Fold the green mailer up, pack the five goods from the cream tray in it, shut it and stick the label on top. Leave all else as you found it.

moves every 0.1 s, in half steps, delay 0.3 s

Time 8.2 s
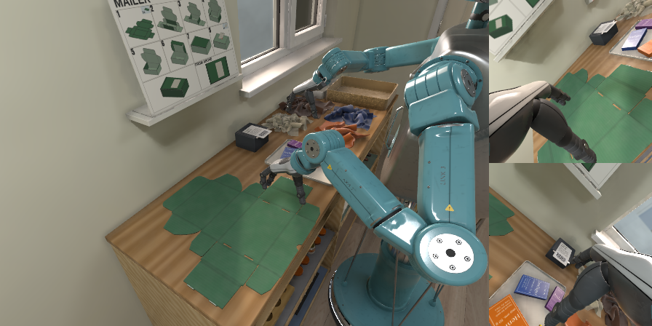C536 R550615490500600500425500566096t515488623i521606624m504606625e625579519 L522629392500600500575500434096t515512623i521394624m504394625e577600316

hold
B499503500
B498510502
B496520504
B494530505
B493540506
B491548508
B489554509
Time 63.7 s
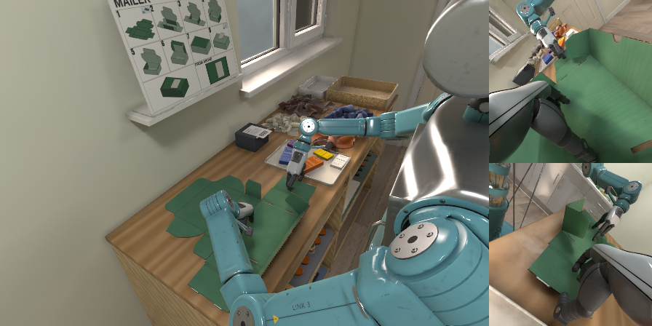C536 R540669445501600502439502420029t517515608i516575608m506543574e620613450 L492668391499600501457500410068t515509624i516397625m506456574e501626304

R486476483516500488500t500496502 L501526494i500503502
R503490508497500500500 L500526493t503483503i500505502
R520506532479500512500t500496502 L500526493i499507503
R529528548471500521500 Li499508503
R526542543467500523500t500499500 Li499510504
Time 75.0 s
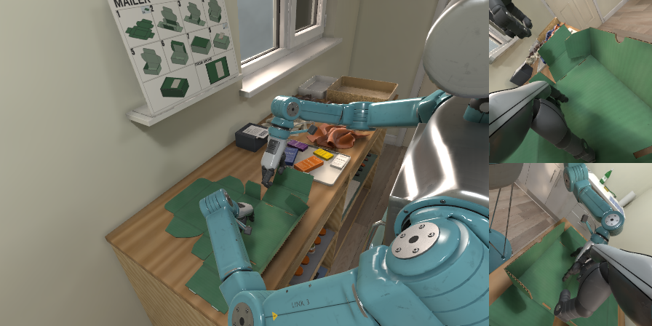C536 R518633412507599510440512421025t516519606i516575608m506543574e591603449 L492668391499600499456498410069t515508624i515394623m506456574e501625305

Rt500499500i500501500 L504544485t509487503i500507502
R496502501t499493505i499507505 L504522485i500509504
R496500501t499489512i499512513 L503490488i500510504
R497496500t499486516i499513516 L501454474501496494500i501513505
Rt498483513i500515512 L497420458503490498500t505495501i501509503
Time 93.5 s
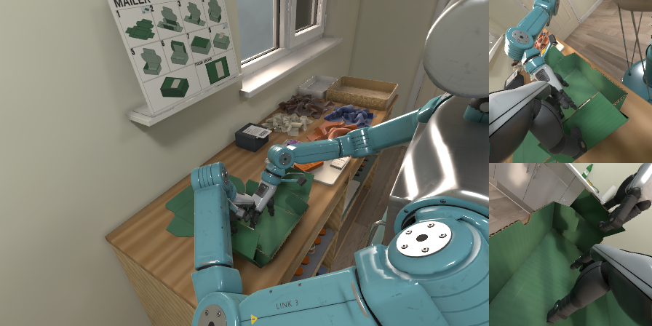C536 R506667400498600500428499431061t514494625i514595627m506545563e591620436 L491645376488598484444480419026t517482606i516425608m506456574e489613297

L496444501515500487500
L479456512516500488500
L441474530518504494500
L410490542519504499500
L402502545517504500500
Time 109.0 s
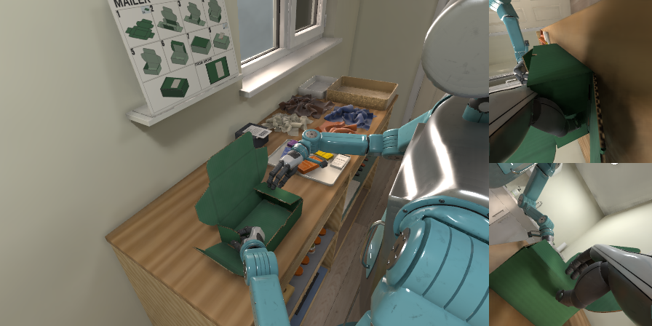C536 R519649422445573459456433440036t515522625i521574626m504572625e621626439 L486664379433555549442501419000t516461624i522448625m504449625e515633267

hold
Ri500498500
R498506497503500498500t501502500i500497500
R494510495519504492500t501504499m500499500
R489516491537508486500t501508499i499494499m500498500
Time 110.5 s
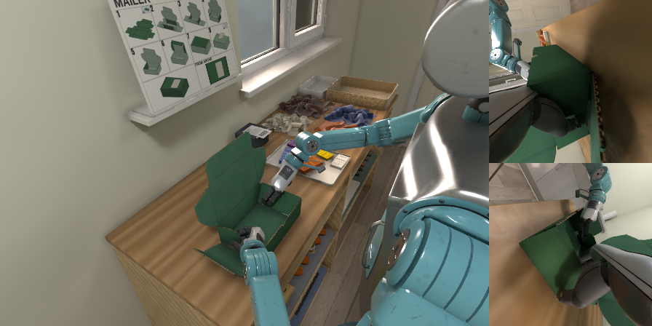C536 R517663423465591522442497419033t515525624i521574625m504572625e615618446 L486664379432555549442501419000t516462624i522448625m504449625e516633267

Ri500495500
R503508508500502497500t500505500i500499500m499500500 L502524496505502507500t502477490i498515493m500507496
R504514512501502494500t500510500i500501500 L502526496503502505500t502473487i498518491m500508495
R505516514499500496500t500510500 L502526496502502503500t503472487
R504512509494500499500t500510500i500499500 L502526496501502502500
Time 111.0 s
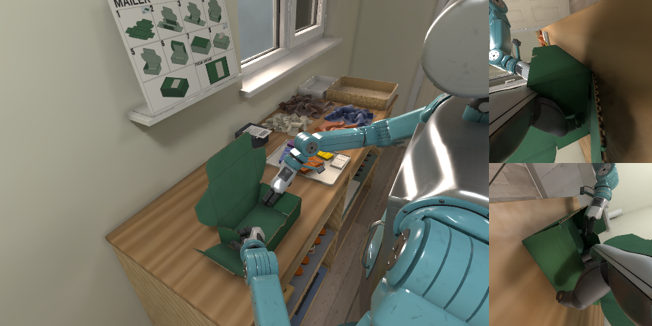C536 R517663423466591524441500419036t515522624i521575626m504573625e614618446 L486664379432555548442500419000t516462624i522448625m504449625e516633267

R504508509489500505500t500499500i500497500m501498500 L504528495501500502500
R504506509487500509500t501505498i500491499m501495499 L504528495500500500500
R503504508489502508500t502514494i500484497m501492498 L504528495
R502504506t503522490i499480495m501489497
Rt502519492
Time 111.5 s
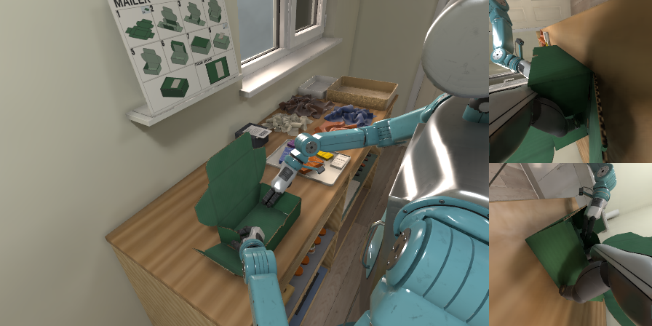C536 R517665424465592519442495419028t515532624i521577626m504575625e615618446 L486664379434558548442500419000t514461624i520448625m503449624e515633268

Rt502518493i499484496m500490498
Rm500492498
Rt503516494i500486497m500492498
Rt503517493i500486496m500492497
Rt503518493m500491497
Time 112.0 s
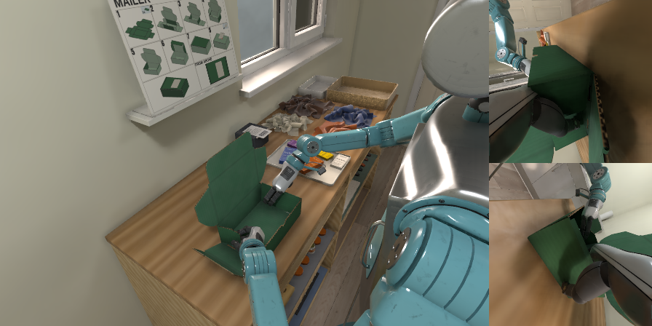C536 R518665425463592516441490420013t515540621i521568624m504568624e618618446 L487664379434558548442501419000t514461624i520448625m503449624e514633268

R498500501503500505500t502515495i499488497m500492498
R502498499518502522500t502512496i499490497m500494498
R502498496530504535500t502510497i499492498m500495498
R502502496534504540500t502508497i499493498m500495498
R500508497529504533500t501508497i500494498
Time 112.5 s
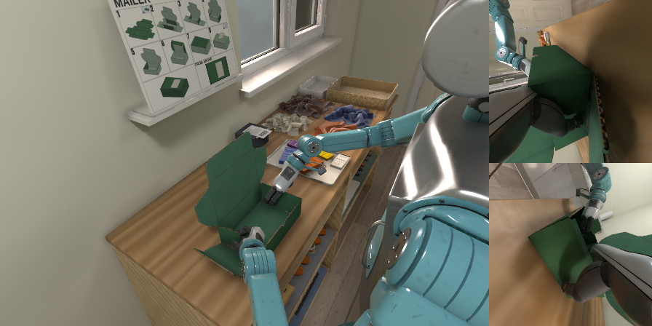C536 R518665425461590518441491420011t515541622i521567625m504567625e618618446 L487664379434558548442501419000t514461624i520448625m503449624e514633267

R502512499517502520500t499510496m500496499
R503522500i500495499
R503528500i500496500m500498500
R503530500t499509497i499495499m500497499
R503530500t499509497
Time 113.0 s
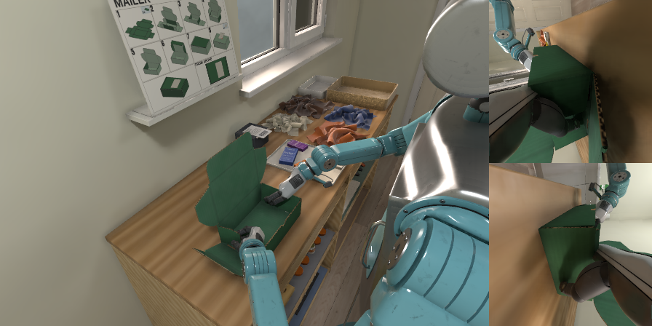C536 R517664425441572537440492420011t518538623i521565624m504565624e628623441 L486664379434558548442501419000t514461624i520448625m503449624e514633268

hold
Rm500499500
R503528500506496505500 L502526496502502503500
Ri500499500
hold
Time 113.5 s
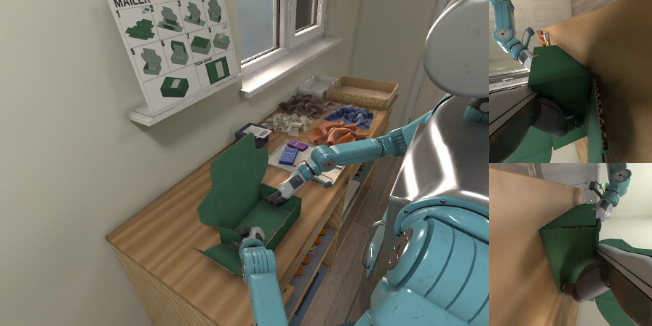C536 R517664425442573537440493421008t517538623i520561623m504562623e627624441 L487665379435559547442501419000t514461624i520448625m503449624e514633268

Rt500508498
Rt500505498i500501500m500501500
Rt500504499i500502500m500502500
Rt500503499i500503500
R504528502t500502500i500503501m500502501
hold
R498502501500500500500 L498502501500500500500
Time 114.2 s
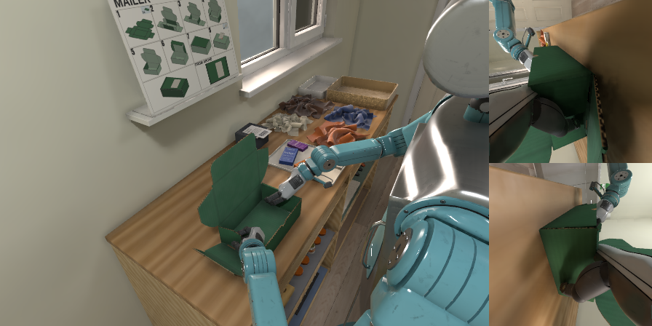C536 R517664424442573537440493420010t516538623i520562624m504563624e627624441 L487665379435560547442501419000t514461624i520448625m503449624e514632268

Rt500504499i500499500m500499500
hold
hold
R500504500
hold
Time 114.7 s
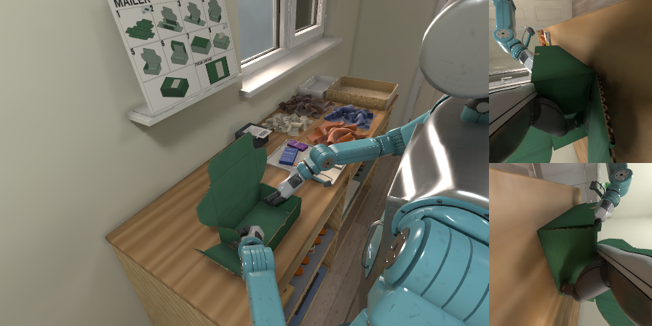C536 R517664425443574536440493421013t516537624i521565625m504565625e627624441 L487664379436561546442501418000t515461624i520448625m503449624e513633268

R500506500
R503518500503498505500t499503499
R507530500506496508500
R508532501
hold
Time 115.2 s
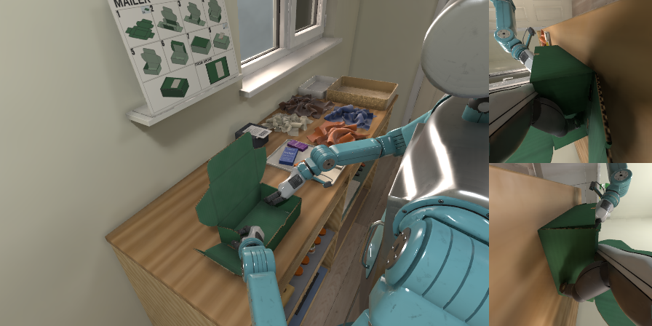C536 R517664425442573537440493420013t516536624i521565625m504565625e627624441 L486664379435560547442501419000t515461624i520448625m503449624e514632268

hold
hold
R505516504497494495500
R505504507488492487500t502510497i500495499m500497499
R500500507489494491500t503520493i500489497m500494498
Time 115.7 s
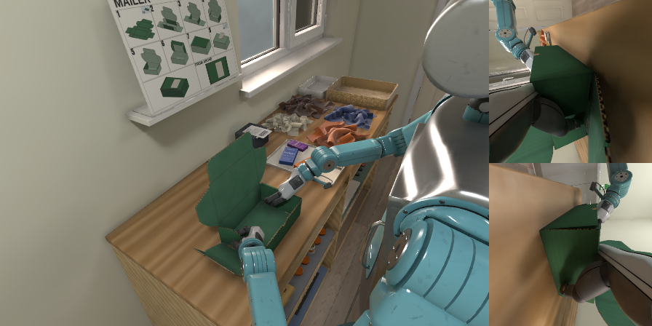C536 R517665424441572537440492420014t515535624i521565625m504565625e628624441 L486664379435560547442501419000t515461624i520448625m503449624e514632268

R501500504493496497500t504525489i500485495m500492497
R500500500496498501500t503522490m500493497
R499500498496498501500t503522490m500493498
hold
hold
